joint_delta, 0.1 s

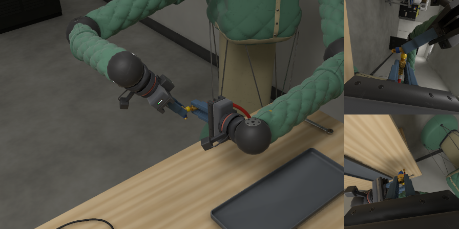R joints 73 58 -60 88 -61 94 107, 805 -375 992, -18 62 -76, -96 -27 0, 15. L joints 77 -6 -73 45 -29 96 -1, 793 -330 987, -80 -59 -12, -13 -3 99, 15. Torso joints 574. Camera 1721 -398 1663, -80 0 -60, 4 100 -5

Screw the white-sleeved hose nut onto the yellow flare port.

R499501501502502498501485 L532515470536438471474485
